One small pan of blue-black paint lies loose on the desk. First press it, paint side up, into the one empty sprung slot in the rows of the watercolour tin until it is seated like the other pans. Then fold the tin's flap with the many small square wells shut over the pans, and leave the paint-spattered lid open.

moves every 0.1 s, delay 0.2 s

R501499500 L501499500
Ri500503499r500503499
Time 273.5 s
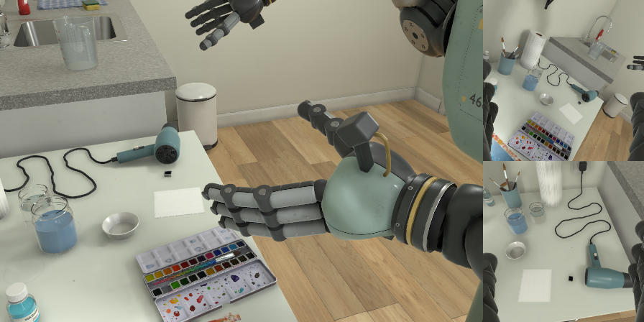C531 R481565498414550485479492597126t500425645i523574647m500574647r477574647e538477461 L510560351427507568562463569126t500576645i523426647m500426647r477426647e615593263

Ri500511495r500511495
Ri500517491r500517491
Ri500520489r500520489
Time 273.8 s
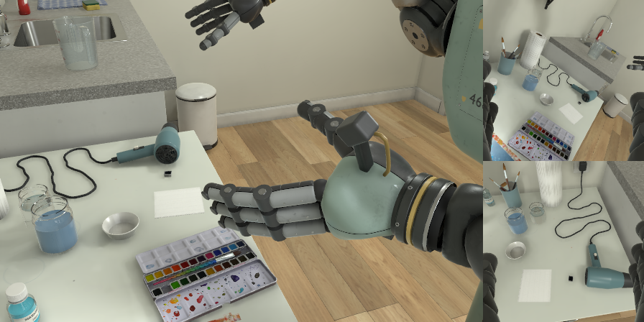C531 R481565498414550485479492597126t500425645i523575646m500574647r477575646e538477461 L510560351427507568562463569126t500576645i523426647m500426647r477426647e615593262

Ri500514491r500514491
Ri500513490r500513490
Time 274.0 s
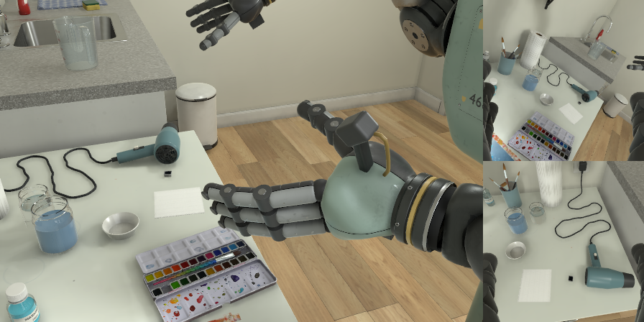C531 R481565498414550485479492597126t500425645i523585641m500574647r477585641e538477461 L510560351427507568562463569126t500576645i523426647m500426647r477426647e615593262

Ri500505495r500505495
Ri500509492r500509492
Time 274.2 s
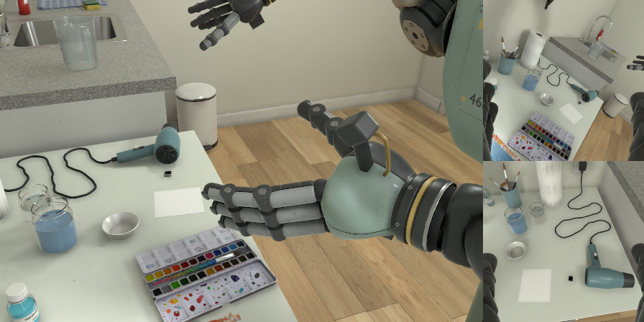C531 R481565498414550485479492597126t500424645i523596635m500574647r477596635e538477461 L510560351427507568562463569126t500576645i523426647m500426647r477426647e615593262

Ri500507494r500507494
R498502500503499500500t500504500m500496500e501500501
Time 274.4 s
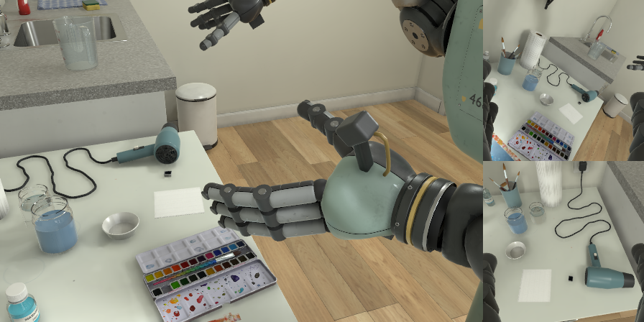C531 R481565498414550485479492597126t500424645i523596635m500574647r477596635e538477461 L510560351427507568562463569126t500576645i523426647m500426647r477426647e615593262

R493507501507497500500t500507500m500493500e503498503
R483515502513494500500t500510500m500490500e503499507
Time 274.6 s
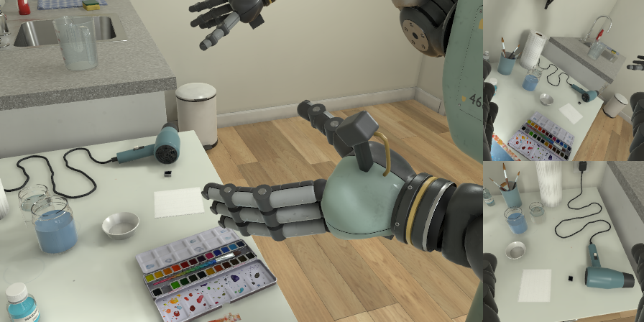C531 R481565498414550486479492597126t500424645i523600632m500574647r477600632e538477461 L510560351427507568562463569126t500576645i523426647m500426647r477426647e615593263

R473524503521491500500t500511500m500490500e492507503
R467530504527489500500t500510500m500489500e477517494
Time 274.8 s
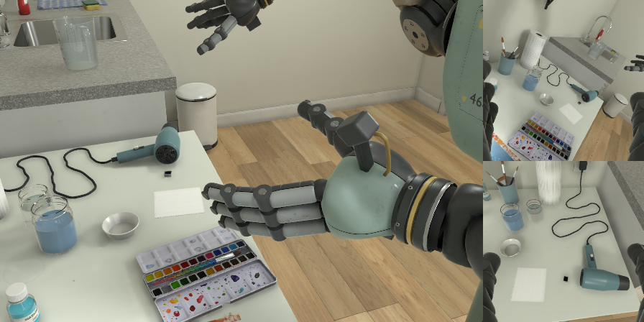C531 R478567499415551486476485596121t500429645i523601631m500568647r477601631e539477462 L510560351427507568562463569126t500576645i523426647m500426647r477426647e615593263

R465532504530487499500t500508500m500489500e465527483
R466531504530486498500t500506499m500489499e461532475
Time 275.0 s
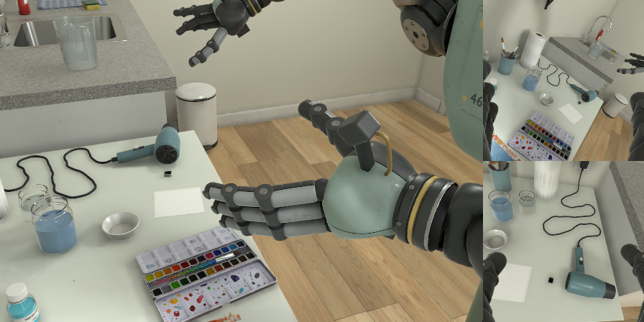C531 R471573499416553489468469590109t500435645i523601631m500562647r477601631e538478463 L511559351427507568562463570126t500576645i523426647m500426647r477426647e615593263

R469530503529486497500t500506499m500489499
R472529502529485497500t500506499m500489498
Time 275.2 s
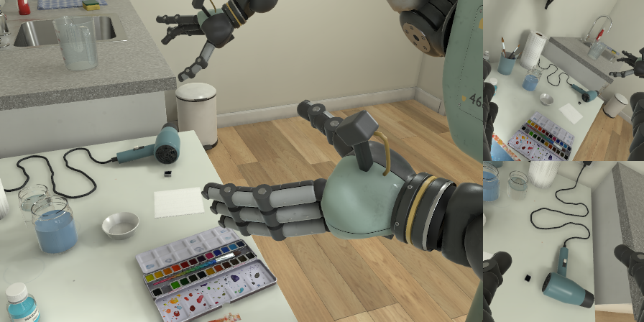C531 R463581500417556492459450577098t500440646i523601631m500555647r477601631e531483460 L510560351427507568562463570126t500576645i523426647m500426647r477426647e615593263

R474526504529485497500t500507500m500489494e470538469
R476525505529485496500t500508500m500489490e465557455
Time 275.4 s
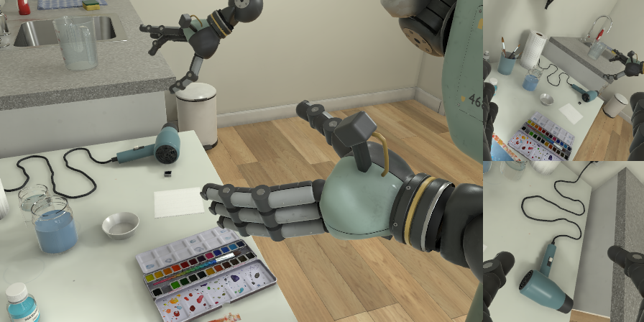C531 R456587501419559496450437559088t500443645i523601631m500549646r477601631e523490455 L510560351427507568562463569126t500576645i523426647m500426647r477426647e615593263

R477525503529484495500t500509500m500489487e466573448
R479525501528483494500t500510496m500490489e474581452
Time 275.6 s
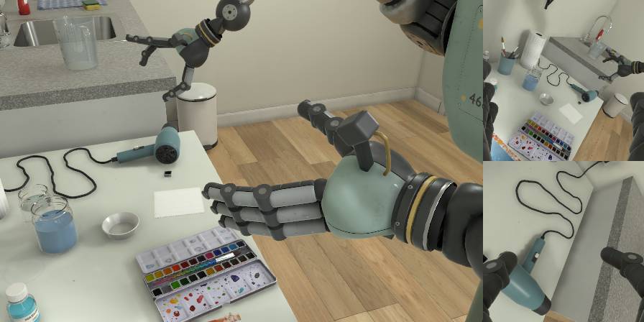C531 R451593502421562500443427538077t500446645i523601631m500541643r477601631e517498449 L510559351427507568562463570126t500576645i523426647m500426647r477426647e615593262

R481522502527483493500t500510494m500490494e484581460
R484520502526482493500t500509491m500490498e492578471
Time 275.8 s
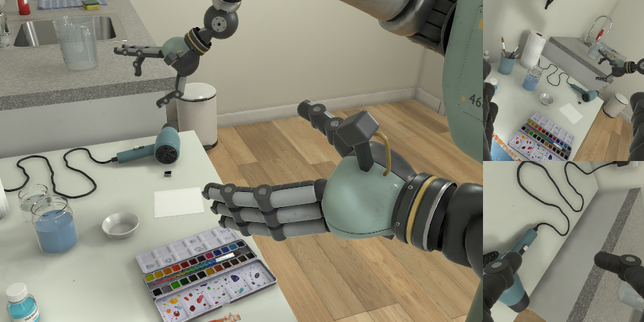C531 R445599503424565503436424514065t500451645i523601631m500534635r477601631e509513438 L510560351427507568562463570126t500576645i523426647m500426647r477426647e615593262

R486520502525481493500t500509488m500494499e498577480
R487519502525481492500t500509489m500494500e505576487
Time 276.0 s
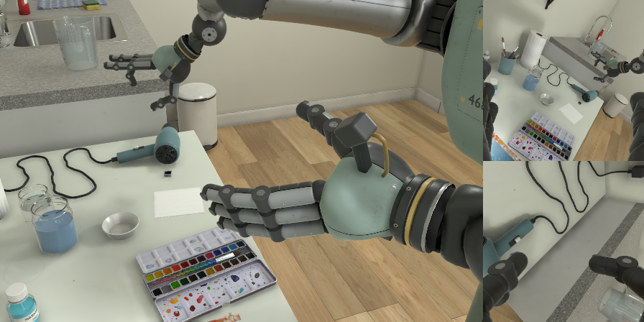C531 R441604503427568507431428490053t500458642i523601631m500529631r477601631e505531430 L510560351427507568562463569126t500576645i523426647m500426647r477426647e615593262

R488518501525481491500t500509492e511576495
R490517501524480491500t500508496m500498500e515573503
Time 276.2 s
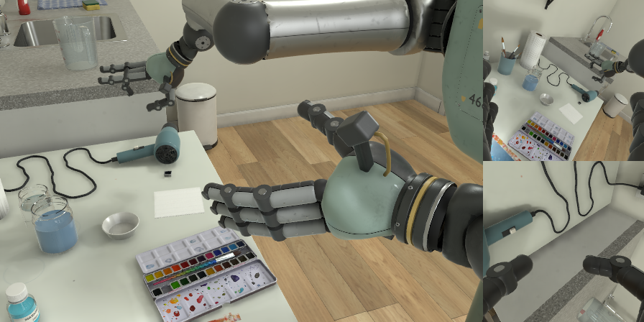C531 R438609503430571509430436467043t500464635i523601631m500524631r477601631e505547426 L510560351427507568562463569126t500576645i523426647m500426647r477426647e615593262

R493516501523480491500t500507499e518567512
R495514501523480490500t500506501e521562520
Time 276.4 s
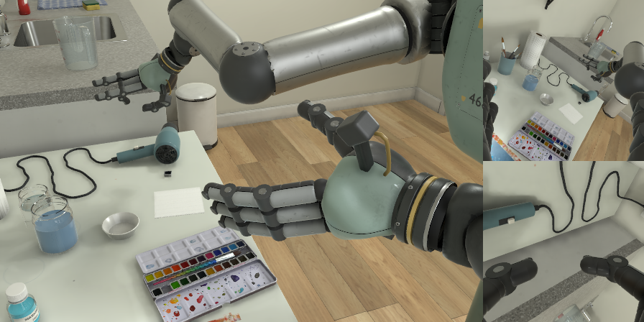C531 R435613503434574513433450446035t500469629i523601631m500522631r477601631e507563425 L510560351427507568562463570126t500576645i523426647m500426647r477426647e615593262

R497513500523479489500t500504500m500498499e523558529
R498512499521478489500t500505499i500499500m500494498r500499500e524550537
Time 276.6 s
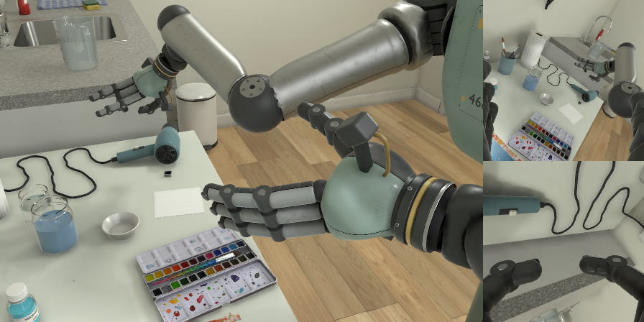C531 R434617503438577516439465429031t500473628i523601631m500522631r477601631e511578427 L510560351427507568562463569126t500576645i523426647m500426647r477426647e615593262

R499512499520477488500t500502500i500502498m500500499r500502498e524542543
R501511499520477487500t500501500i500502498m500498500r500502498e524533546
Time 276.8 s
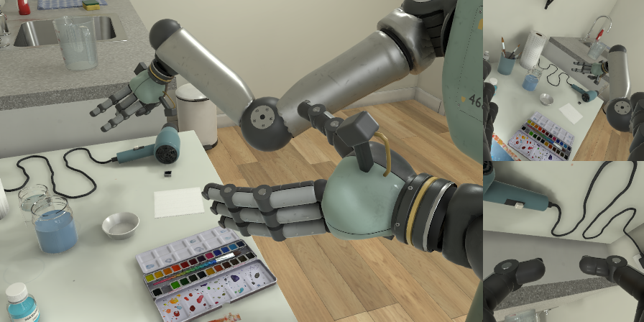C531 R433620503442579520449484415028t500475629i523601631m500521630r477601631e516590434 L510560351427507568562463569126t500576645i523426647m500426647r477426647e615593262

R503510498519478487500m500503501e522524546
R505509498518477486500i500504496r500504496e521517547
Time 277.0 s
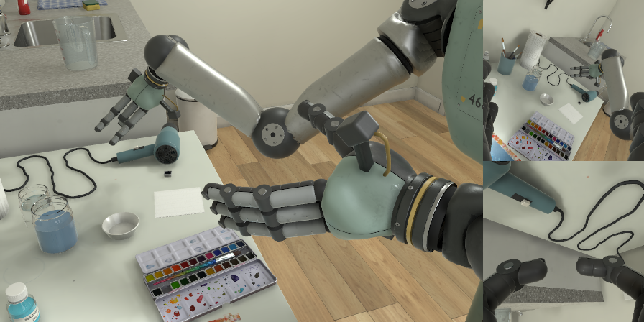C531 R433623502447582522464502407025t500477628i523599633m500519630r477599633e521600443 L510560351427507568562463569126t500576645i523426647m500426647r477426647e615593262

R507508498517476485500e520511546
R509507498516476485500e520507542
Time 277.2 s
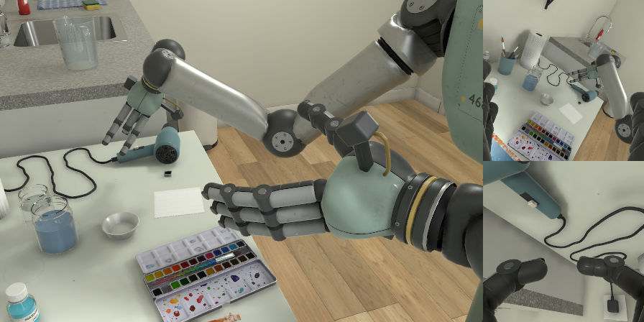C531 R434626502452584526480519404025t500477629i523599632m500520630r477599632e526605453 L510560351427507568562463569126t500576645i523426647m500426647r477426647e615593262

R510506497515476484500i500502498r500502498e519505536
R510506497515476483500e517503529
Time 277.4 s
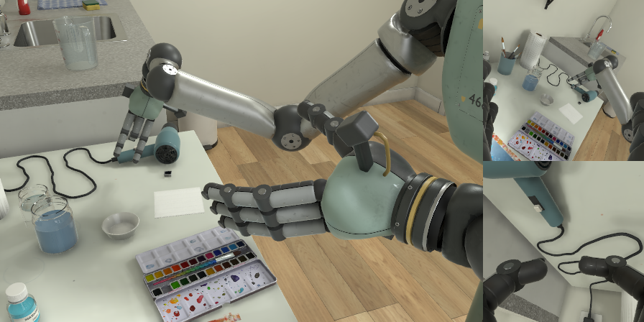C531 R436629502457586529500532405027t500477629i523599632m500521630r477599632e530608464 L510560351427507568562463569126t500576645i523426647m500426647r477426647e615593262

R511505497514476484500e515503521
R513506497513475483500e513503516
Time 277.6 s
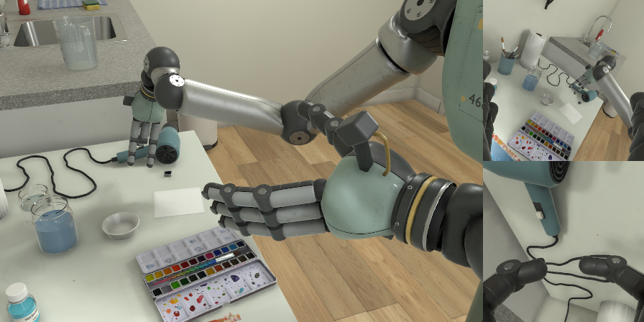C531 R438631501463587532522541412027t500477629i523599632m500521630r477599632e535609473 L510560351427507568562463569126t500576645i523426647m500426647r477426647e615593262

R513506498512476482500i500503498r500503498e511502512
R513507498511477481500e509502509
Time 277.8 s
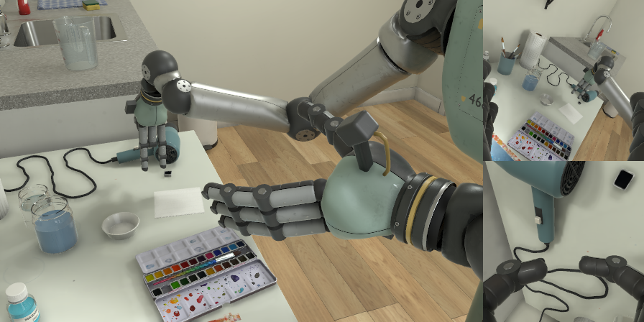C531 R441633501469588535543546422027t500477628i523598633m500521630r477598633e539609479 L510560351427507568562463569126t500576645i523426647m500426647r477426647e615593262

R515508498510478481500i500504496r500504496e507502506
R515509497509479481500e505502502
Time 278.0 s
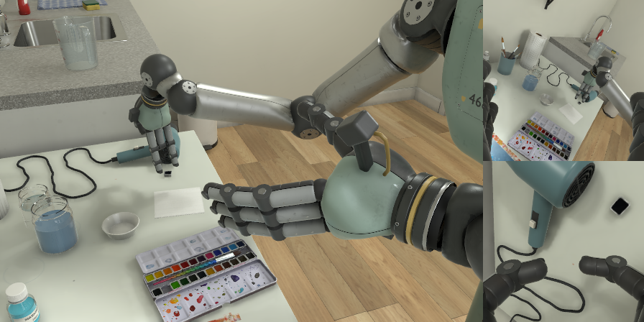C531 R444635501475589538562545436027t500477628i523599632m500521630r477599632e541610482 L510560351427507568562463569126t500576645i523426647m500426647r477426647e615593262

R514509498509479481500e503502499
R513511499508480480500e500502497
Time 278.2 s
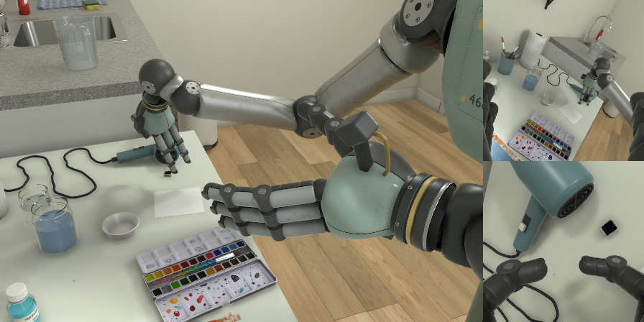C531 R447637500482589542578539451027t500477628i523601631m500521630r477601631e543610484 L510560351427507568562463569126t500576645i523426647m500426647r477426647e615593262

R512513500507482480500e497501496
R509513500507483481500e494499495
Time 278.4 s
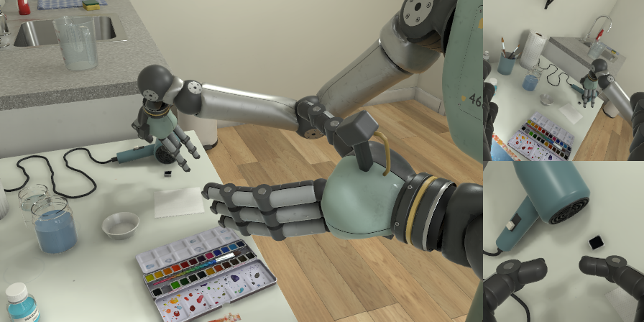C531 R450639500488588545589530466027t500477628i523602629m500521630r477602629e544611484 L510560351427507568562463569126t500576645i523426647m500426647r477426647e615593262

R508515501506484481500e492497494
R506516501506485482500e489495493
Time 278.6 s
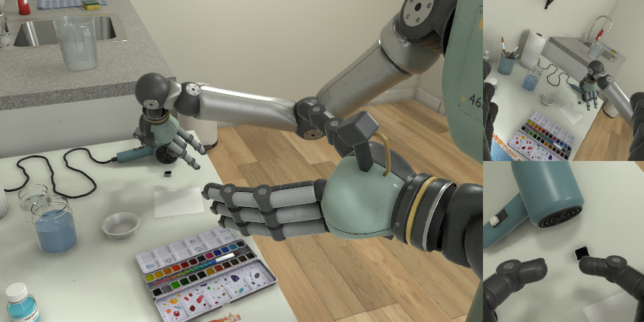C531 R453643500495587549596517480027t500477628i523602629m500521630r477602629e544611483 L510560351427507568562463569126t500576645i523426647m500426647r477426647e615593262

R503516502505487483500e487494493
R502514501504490486500e487493494
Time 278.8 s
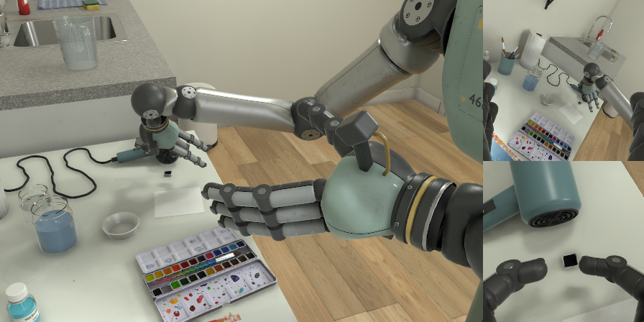C531 R454646500501585553600503492027t500477628i523602629m500521630r477602629e542611482 L510560351427507568562463569126t500576645i523426647m500426647r477426647e615593262

R501509501502494491500e490494496
R501504501501497496500e494496497
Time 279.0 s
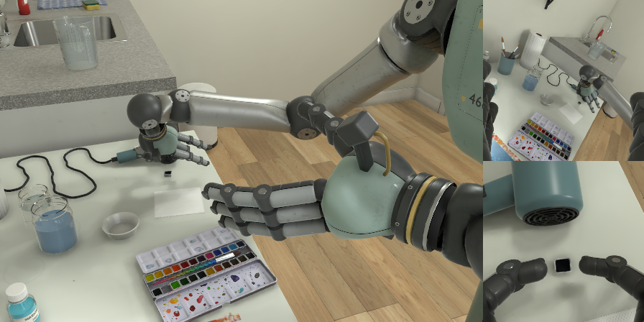C531 R455650501507582556600491501027t500477628i523602629m500521630r477602629e540609481 L510560351427507568562463569126t500576645i523426647m500426647r477426647e615593262

Re497499499
hold
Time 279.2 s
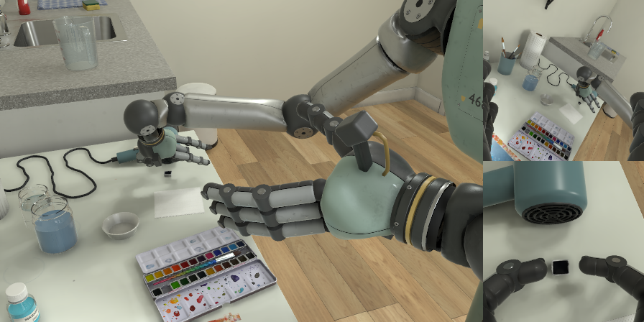C531 R455652501509581558599485505027t500477628i523602629m500521630r477602629e538608480 L510560351427507568562463569126t500576645i523426647m500426647r477426647e615593262

hold
hold
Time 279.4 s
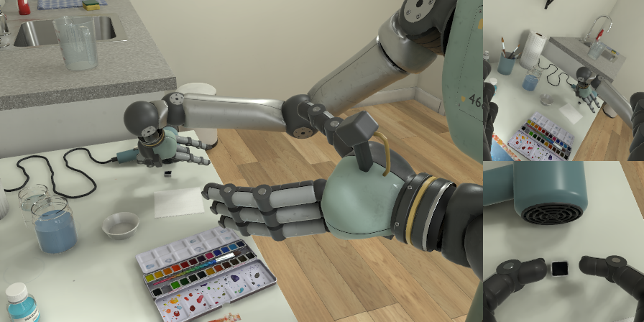C531 R455652501509581558599485505027t500477628i523602629m500521630r477602629e537608480 L510560351427507568562463569126t500576645i523426647m500426647r477426647e615593262

hold
hold
R501498499
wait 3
R501500499t500501500m500499500
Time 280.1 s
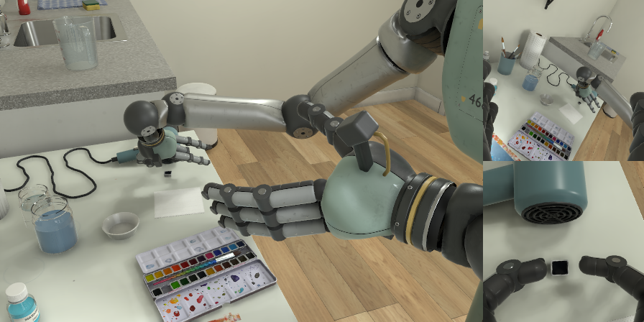C531 R455651501509581558599485505027t500477628i523602629m500521630r477602629e537608480 L510560351427507568562463569126t500576645i523426647m500426647r477426647e615593262

R501503499500501500500t500503499i500498502m500496498r500498502
R501504499t500500501i500501500m500499500r500501500
R502504499500501500500t500502500i500499501m500496499r500499501
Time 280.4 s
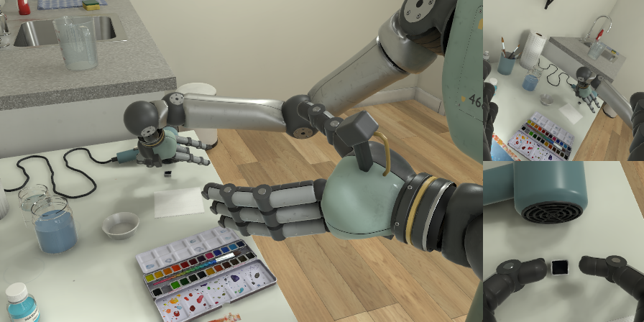C531 R455652501509581558599485505026t500477628i523602629m500521630r477602629e537608479 L510560351427507568562463569126t500576645i523426647m500426647r477426647e615593262

R502504498500502500500t500501501i500501499m500501501r500501499
R501505498
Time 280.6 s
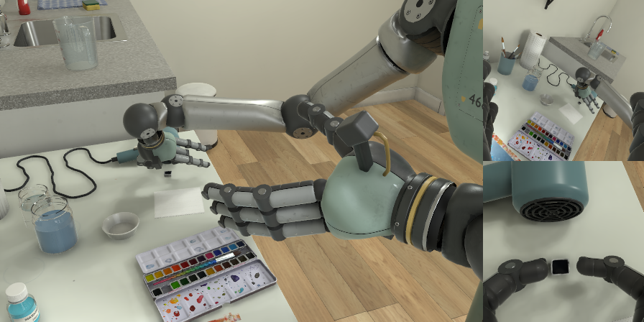C531 R455653501510581558599485504024t500478628i523603629m500519630r477603629e537608479 L510560351427507568562463569126t500576645i523426647m500426647r477426647e615593262

R501505498500501500500i500504497r500503497
R502505499
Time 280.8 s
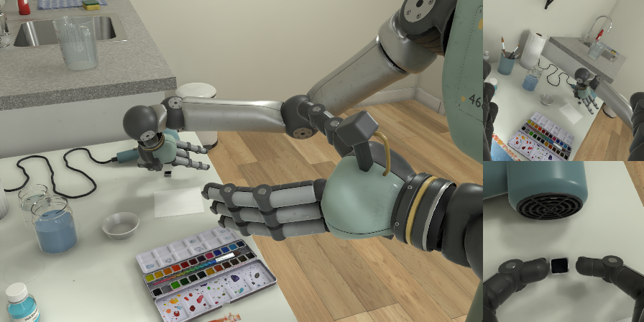C531 R455654500511581558599485503022t500478629i523600632m500518630r477600632e537608479 L510560351427507568562463569126t500576645i523426647m500426647r477426647e615593262

R501504500i500503498
R501504500
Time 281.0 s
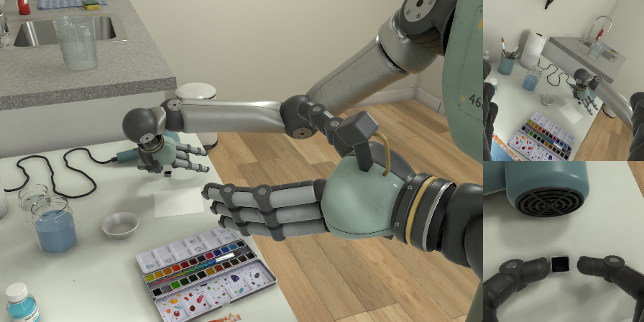C531 R455656500511581558599485502023t500479629i523601630m500520630r477600632e537608479 L510560351427507568562463569126t500576645i523426647m500426647r477426647e615593262

R501504500
R501504500i500499501
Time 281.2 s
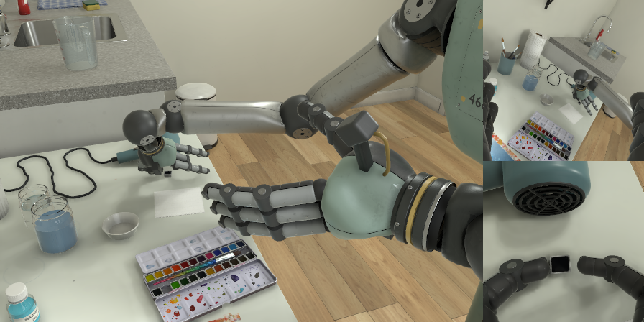C531 R455657500511581558599485502023t500479629i523604628m500520630r477600632e537608479 L510560351427507568562463569126t500576645i523426647m500426647r477426647e615593262

R501503500
R501502500
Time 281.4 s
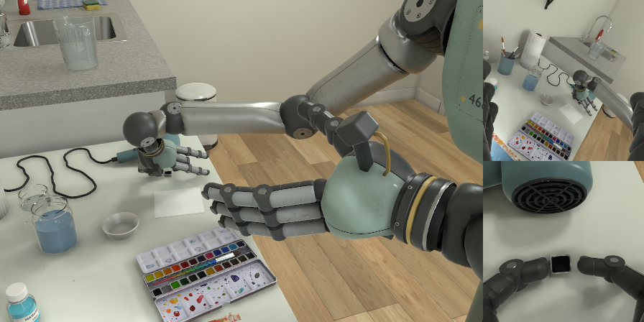C531 R455658500511581558599485502023t500479629i523602629m500520630r477600632e537608479 L510560351427507568562463569126t500576645i523426647m500426647r477426647e615593262

R501503500
R501504500
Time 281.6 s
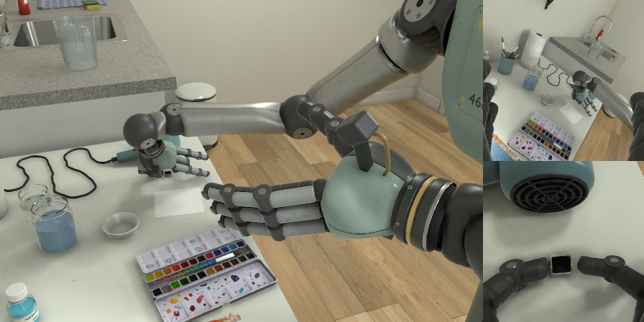C531 R455659500511581558599485502023t500479629i523602630m500520630r477600632e537608479 L510560351427507568562463569126t500576645i523426647m500426647r477426647e615593262

R501499500
Rt500499500
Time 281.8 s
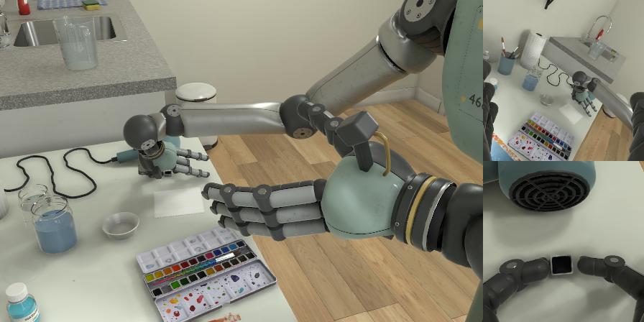C531 R455659500511581558599485502023t500479629i523602629m500520630r477600632e537608479 L510560351427507568562463569126t500576645i523426647m500426647r477426647e615593262

hold
hold
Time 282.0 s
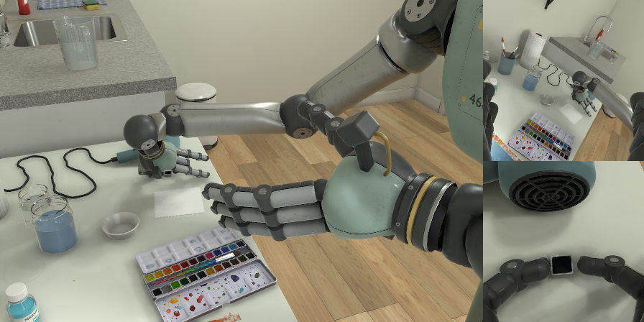C531 R455659500511581558599485502023t500479629i523603629m500520630r477600632e537608479 L510560351427507568562463569126t500576645i523426647m500426647r477426647e615593262

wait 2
R501497499500500505500t500501500r500503498
R501495499500500508500t500504500m500496500
R502496500500500506500t500505500m500495500
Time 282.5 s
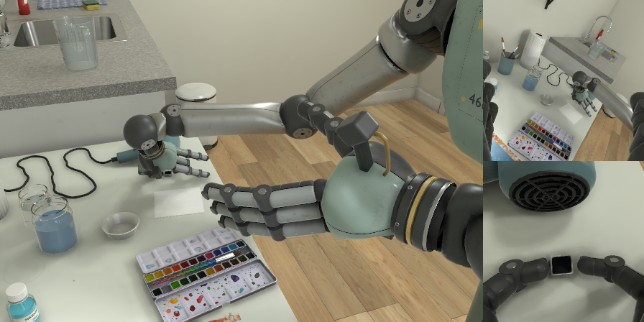C531 R455659500511581558599485502023t500479629i523603629m500520630r477600632e537608479 L510560351427507568562463569126t500576645i523426647m500426647r477426647e615593262

hold
Rt500504500m500495500
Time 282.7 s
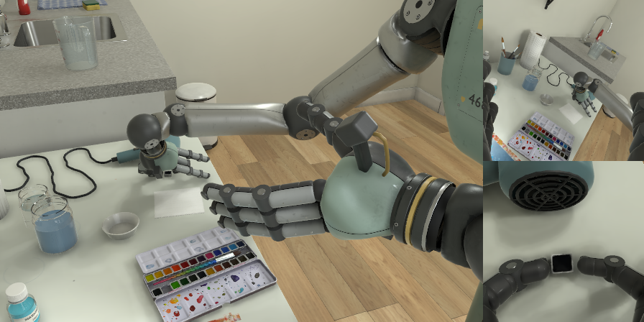C531 R455659500506581558600491502022t500479629i523603629m500519630r477601630e539609480 L510560351427507568562463569126t500576645i523426647m500426647r477426647e615593262

Rm500495500
Rt500503500m500495500
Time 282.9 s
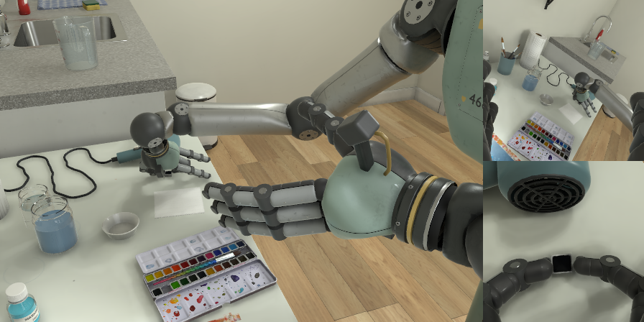C531 R455658500505582558600493502016t500482629i523603629m500516630r477602629e540610481 L510559351427507568562463569126t500576645i523426647m500426647r477426647e615593262

R501498500t500499499i500499501m500498498r500499501
R501496501i500498502m500499498r500497503
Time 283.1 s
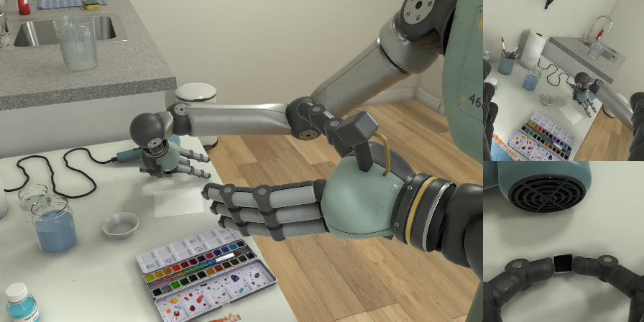C531 R455658500505582558600493502014t500483629i523603629m500515631r477602629e540610481 L510560351427507568562463569126t500576645i523426647m500426647r477426647e615593262

R501493500r500495504
R501489500500500498500t500502499i500498502m500498499
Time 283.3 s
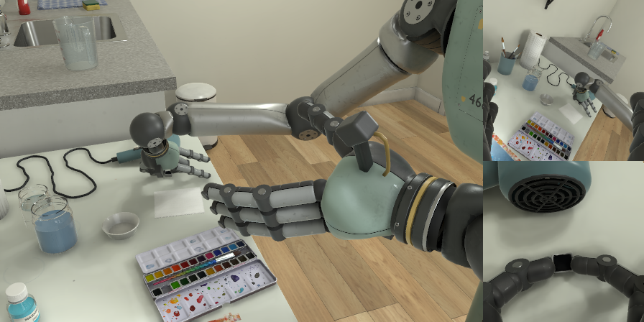C531 R455658500505582558600493502013t500483630i523602629m500514632r477602629e540610481 L510560351427507568562463569126t500576645i523426647m500426647r477426647e615593262

R501485500500500496500m500498500r500498501
R501485500500500495500i500498501r500498501
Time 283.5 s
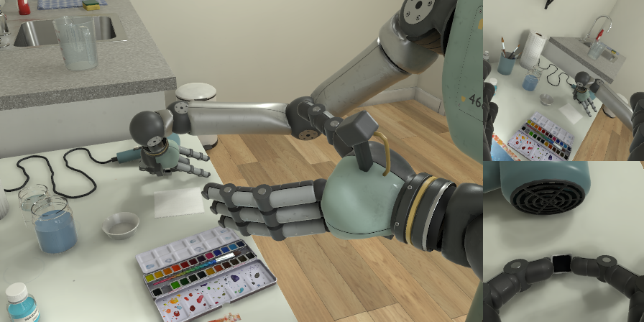C531 R455657500505582558600493502014t500482629i523601631m500514630r477600631e540610481 L510560351427507568562463569126t500576645i523426647m500426647r477426647e615593262

R501489499500500495500
R501494499
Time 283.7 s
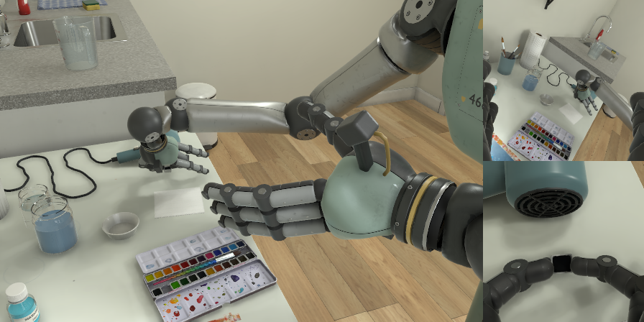C531 R455654500507581558599490502014t500482629i523600631m500514630r477597633e539609480 L510560351427507568562463569126t500576645i523426647m500426647r477426647e615593262

Ri500498502
hold
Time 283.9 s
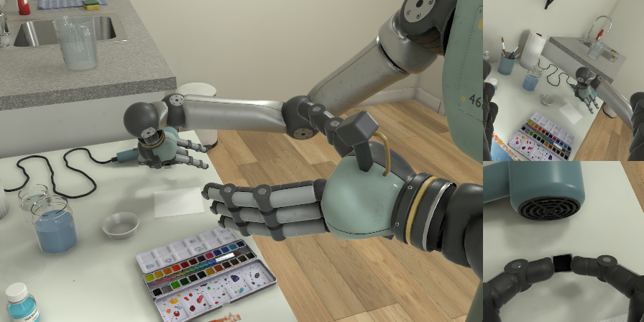C531 R455652500510581558599486502014t500483629i523598633m500514631r477597634e537608479 L510560351427507568562463569126t500576645i523426647m500426647r477426647e615593262

hold
R501499500500498500500
